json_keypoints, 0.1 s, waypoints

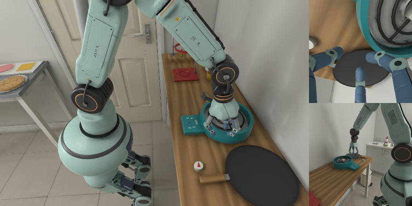R 445 -111 112, 18 -11 -98, 98 4 18, 37, tips 0 -41 147, 17 10 147, -17 10 146. Base. Camera 207 -500 625, -2 74 -67, 100 -4 -8
{"arm": {"points": [423.3, -97.7, 228.8, 416.9, -112.4, 106.5, 473.0, -110.2, 116.6], "thumb": [0.0, -40.8, 146.6], "index": [16.9, 9.7, 146.9], "middle": [-16.7, 9.7, 146.5]}, "base": [0.0, 0.0, 0.000]}

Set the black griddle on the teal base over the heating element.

{"arm": {"points": [391.0, -145.5, 228.7, 384.7, -161.2, 106.4, 441.2, -158.9, 116.7], "thumb": [0.0, -41.4, 147.4], "index": [17.2, 9.8, 147.0], "middle": [-16.9, 9.7, 146.4]}, "base": [0.3, -0.2, 0.000]}
